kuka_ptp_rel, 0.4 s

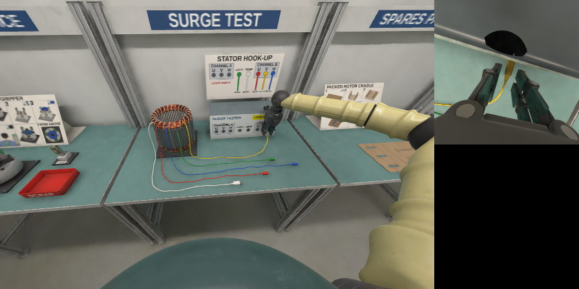R joints 102 55 71 96 90 72 -141, 825 -357 77, 18 0 -98, 3 -100 0, 31. Torso joints 624. Camera 133 -6 628, 73 -4 -68, -6 -100 0

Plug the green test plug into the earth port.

PTP_REL {A1 1.20, A2 2.57, A3 0.98, A4 6.12, A5 -2.29, A6 3.66, A7 15.85}
SET_torso({t1 2.7})
